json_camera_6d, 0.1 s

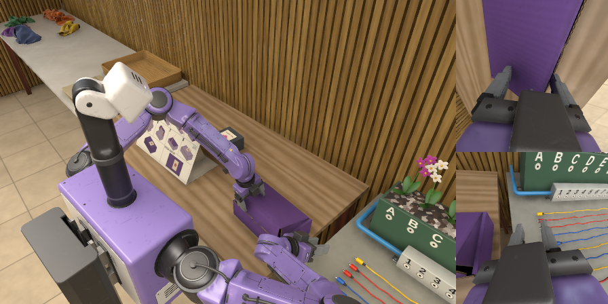R 289 295 1054, 82 10 56, 52 25 -81, 36. L 92 179 1254, 23 64 73, -75 60 -28, 83. Base. Camera 1043, -3 -78 -63
{"right": {"position": [0.289, 0.295, 1.054], "rotation": [0.226, -0.962, -0.155, 0.523, 0.254, -0.814], "gripper": 0.036}, "left": {"position": [0.092, 0.179, 1.254], "rotation": [0.619, 0.484, -0.618, -0.750, 0.597, -0.285], "gripper": 0.083}, "base": [0.000, 0.000, 0.000]}

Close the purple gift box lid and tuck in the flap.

{"right": {"position": [0.306, 0.281, 1.059], "rotation": [0.204, -0.978, 0.040, 0.677, 0.112, -0.727], "gripper": 0.036}, "left": {"position": [0.085, 0.187, 1.255], "rotation": [0.619, 0.480, -0.622, -0.779, 0.475, -0.409], "gripper": 0.082}, "base": [0.000, 0.000, 0.000]}
